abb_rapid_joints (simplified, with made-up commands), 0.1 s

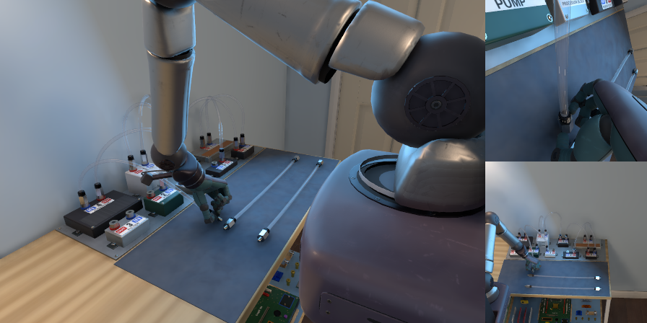R joints -2 65 -13 92 -36 38 93, 466 -158 5, -42 6 -91, 24 -96 -17, 16, tips 17 25 107, 17 69 108, 6 43 74, -10 40 66, -21 39 60. Torso joints 755. Base. Camera 81 360 451, 46 -79 -40, -87 -49 -3
MoveAbsJ [-1.7,65.4,-13.2,92.2,-35.5,38.0,92.9], v10, fine, tool0;
g_MoveTo 16.0;
Set_thumb [17.0,25.1,106.7];
Set_index [17.0,68.8,107.6];
Set_middle [5.9,43.4,74.2];
Set_ring [-9.9,40.4,66.1];
Set_little [-21.3,38.8,59.6];
Set_torso [755.2];
Set_base [0.0,0.0,0.0];

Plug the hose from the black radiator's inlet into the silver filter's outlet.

MoveAbsJ [-1.7,65.7,-13.1,91.9,-35.2,38.3,93.1], v20, fine, tool0;
g_MoveTo 9.5;
Set_thumb [18.0,29.0,106.7];
Set_index [18.0,63.9,107.6];
Set_middle [5.7,43.5,74.4];
Set_ring [-10.0,40.6,65.3];
Set_little [-21.1,38.8,60.0];
Set_base [0.0,-0.2,0.0];
